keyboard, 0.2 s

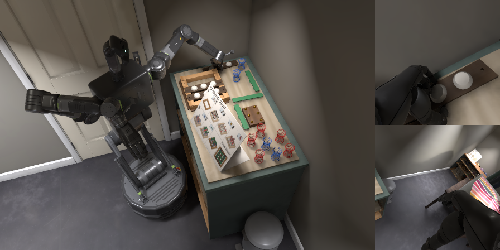R -309 1144 782, 0 100 0, 66 0 -75, 96, tips 15 -12 123, 21 106 124, 4 106 125, -13 107 122, -28 104 102. L 120 1584 1759, 18 98 4, 29 -2 -96, 41, tips 15 -8 117, 15 -85 118, 6 -44 74, -9 -40 66, -21 -39 59. Base. Camera 1607, -6 79 61, 100 8 0

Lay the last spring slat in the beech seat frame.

L> x1
